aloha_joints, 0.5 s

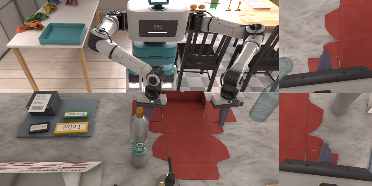R joints 101 11 -111 75 -86 76 -115, 555 -69 28, 15 -11 -98, -5 -99 10, 0. L joints 102 44 -112 86 -89 75 -136, 558 296 30, 13 9 -99, 5 -99 -9, 0. Torso joints 381. Base. Camera 1107 -127 776, -71 3 -70, 2 100 2
[1.782, 0.761, -1.957, 1.494, -1.561, 1.305, -2.370, 0.00, 1.755, 0.195, -1.933, 1.311, -1.497, 1.333, -2.005, 0.00, 0.381, 0.000, 0.000, 0.000]

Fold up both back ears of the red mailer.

[1.769, 0.741, -1.956, 1.465, -1.580, 1.286, -2.468, 0.00, 1.752, 0.200, -1.934, 1.314, -1.499, 1.330, -2.007, 0.00, 0.381, 0.000, 0.000, 0.000]
